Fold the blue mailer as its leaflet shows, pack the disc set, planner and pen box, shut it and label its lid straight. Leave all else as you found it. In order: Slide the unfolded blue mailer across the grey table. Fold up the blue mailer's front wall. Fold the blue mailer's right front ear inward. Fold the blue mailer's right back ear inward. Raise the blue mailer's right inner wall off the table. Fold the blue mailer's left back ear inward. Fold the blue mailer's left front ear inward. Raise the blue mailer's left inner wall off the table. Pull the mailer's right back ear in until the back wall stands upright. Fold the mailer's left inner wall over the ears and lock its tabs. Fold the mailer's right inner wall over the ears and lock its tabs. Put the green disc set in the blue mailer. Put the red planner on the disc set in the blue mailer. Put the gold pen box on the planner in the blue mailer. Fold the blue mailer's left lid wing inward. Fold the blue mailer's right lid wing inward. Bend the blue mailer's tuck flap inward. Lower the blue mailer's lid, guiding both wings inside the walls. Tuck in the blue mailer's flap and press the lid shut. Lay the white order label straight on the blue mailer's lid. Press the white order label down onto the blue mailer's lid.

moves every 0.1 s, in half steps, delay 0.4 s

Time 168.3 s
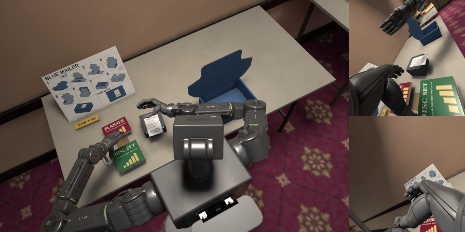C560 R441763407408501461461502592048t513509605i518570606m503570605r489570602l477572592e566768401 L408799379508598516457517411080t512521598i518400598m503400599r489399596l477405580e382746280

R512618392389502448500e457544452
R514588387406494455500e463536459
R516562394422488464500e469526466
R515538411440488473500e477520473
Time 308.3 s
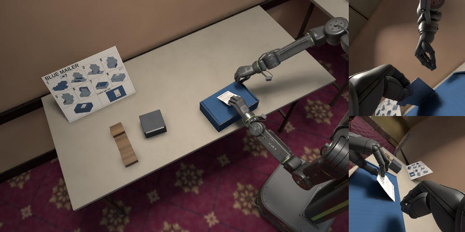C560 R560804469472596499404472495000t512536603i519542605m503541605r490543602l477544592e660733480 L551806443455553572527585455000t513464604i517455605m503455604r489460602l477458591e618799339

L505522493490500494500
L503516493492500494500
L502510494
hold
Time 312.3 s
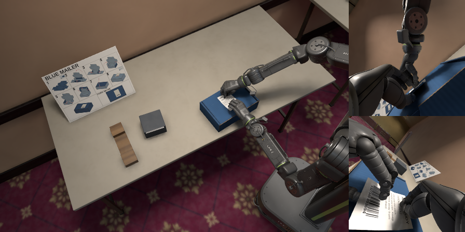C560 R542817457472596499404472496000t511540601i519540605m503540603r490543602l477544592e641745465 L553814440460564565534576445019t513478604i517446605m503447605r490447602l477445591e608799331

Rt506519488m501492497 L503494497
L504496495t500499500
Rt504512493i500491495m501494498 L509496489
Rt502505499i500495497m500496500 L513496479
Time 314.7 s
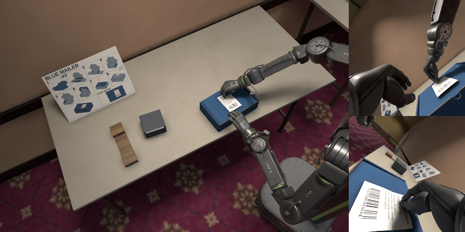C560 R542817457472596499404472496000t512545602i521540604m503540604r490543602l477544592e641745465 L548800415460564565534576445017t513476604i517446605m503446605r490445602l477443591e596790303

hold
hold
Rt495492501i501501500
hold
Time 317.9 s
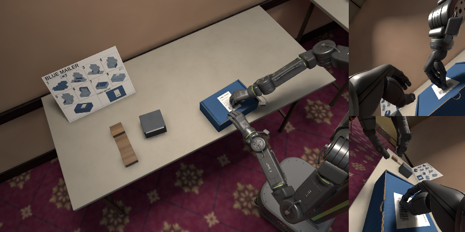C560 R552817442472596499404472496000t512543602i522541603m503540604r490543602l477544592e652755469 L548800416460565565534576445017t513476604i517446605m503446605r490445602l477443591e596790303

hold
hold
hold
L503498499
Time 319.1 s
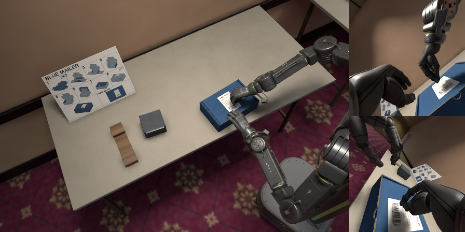C560 R552811441472596499404472496000t512543602i521541603m503540605r490543602l477544592e653751471 L548800416460565565534576445017t513476604i517446605m503446605r490445602l477443591e596790303

hold
R510496502t495491502m500504501r499502501l499502501 L502498496t500507500i500493500m500493500r499493500l500494500
R521490502t495480504i501513503m499514503r499509501l498511502 L499496493t500512500i500487500m500487500r500490500l501490500
R540482508t495468504i501526502m498527503r499524501l499521501 L496494488t500516500i500483500m500485500r500485500l500484500
R556476510t496468503i499528501m500527501r500526500l501522500 L494492482t500518500i500483500m500483500r500486501l501486500
R572470514t500480500r501518499l501515499 L491490479t500515500i500486500m500486500r500485500l500489499
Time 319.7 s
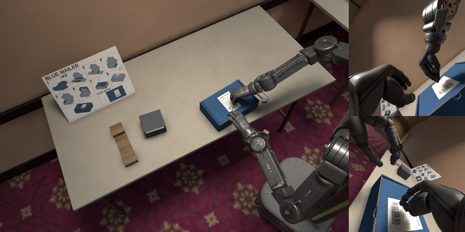C560 R552811442472596499404472496000t512543601i522541603m503539604r490543602l477544592e653751471 L548800416460565565534576445017t513476604i517446605m503446605r490445602l477443591e596790303

R578468515t502491499i498508499m502508498l501510498 L490488477t500509500
R582466516i498503499l501505499e571474538 L491488475l500496498
R582464516t502499500i498501500 L489490474
R584464517i498500500 L489490474
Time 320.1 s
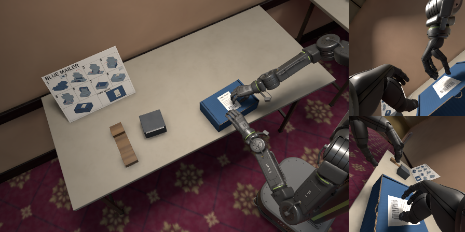C560 R557809443472596499404472496035t508515605i523563606m501563607r489563603l475563593e657751474 L547800414460565565534576445050t513492604i517428605m503429605r490430602l477427592e596789302

R584466517t502500500 L489488474
R584466517 L489488474
R582466516t501501500 L489490474
R581466514 L489490474
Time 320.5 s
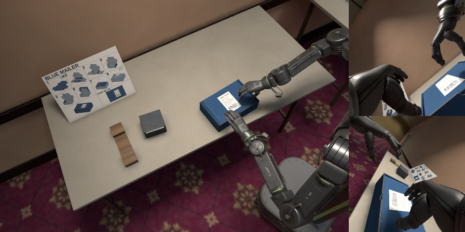C560 R569803445472596499404472496052t510507605i520572605m503571605r490571602l477573592e669748480 L545798410460565565534576445068t513501604i517420605m503421605r490420602l477422591e595787298

R576468514t501501500i499500500 L490490477
R563474511 L493492480
R546482508 L493494484
R526490504
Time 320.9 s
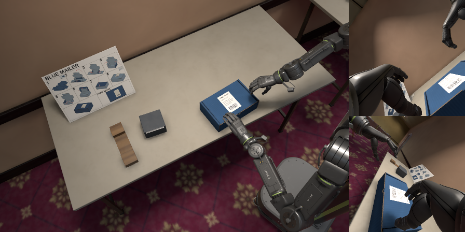C560 R584797449472596499404472496051t511507605i519571605m503571605r490571602l477573592e685742484 L543797406460565565534576445068t513501604i517420605m503421605r490420602l478422591e594784294

R514494502
hold
hold
hold
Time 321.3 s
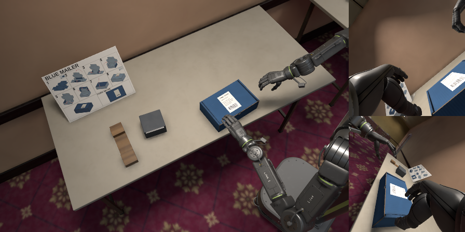C560 R593794450472596499404472496051t512508605i518571605m503571605r490571602l477573592e692740485 L542796403460565565534576445068t513501604i517420605m503421605r490420602l478422591e593783292

hold
hold
L503498497
hold
hold
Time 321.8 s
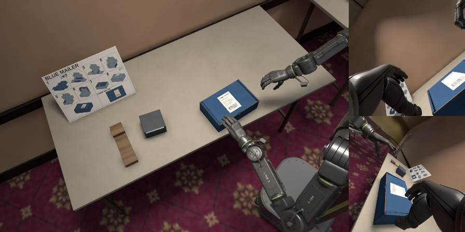C560 R594793451472596499404472496051t512508605i518571605m503571605r490571602l477573592e694739485 L542795403460565565534576445068t513501604i517420605m503421605r490420602l478422591e593783291

hold
L501498498
hold
hold
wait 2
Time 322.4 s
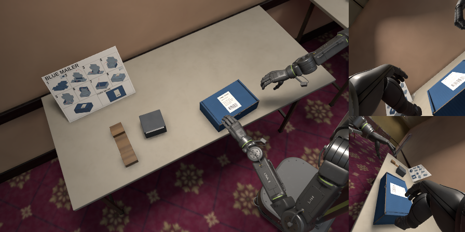C560 R594793451472596499404472496051t512508605i518571605m503571605r490571602l477573592e694739485 L542795403460565565534576445068t513501604i517420605m503421605r490420602l478422591e593783291

hold
hold
hold
hold
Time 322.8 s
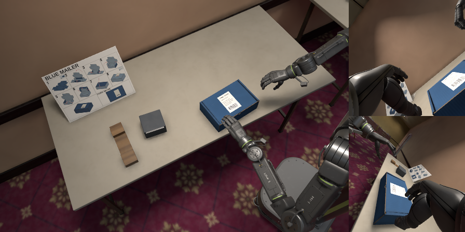C560 R594793451472596499404472496051t512508605i518571605m503571605r490571602l477573592e694739485 L542795403460565565534576445068t513501604i517420605m503421605r490420602l478422591e593783291

done
